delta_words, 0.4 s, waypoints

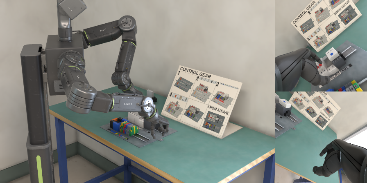R 88 823 1639, 0 100 1, 83 0 56, 21, tips 12 16 104, 12 62 105, 5 37 62, -9 34 56, -18 33 50. L -4 846 2012, 3 100 -2, -72 0 -69, 26, tips 12 -12 105, 12 -66 105, 6 -36 60, -8 -34 53, -18 -33 47. Base. Camera 973, 0 35 94, 100 1 0

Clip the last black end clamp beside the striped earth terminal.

R right 0 tipaway 0 open 1t500500500i500500500m500500500r500500500l500500500 L right 42 up 5 away 162 tipaway 1 ccw 2 tipleft 1 open 1t500500500i500500500m500500501r500500502l500500501 B500500500
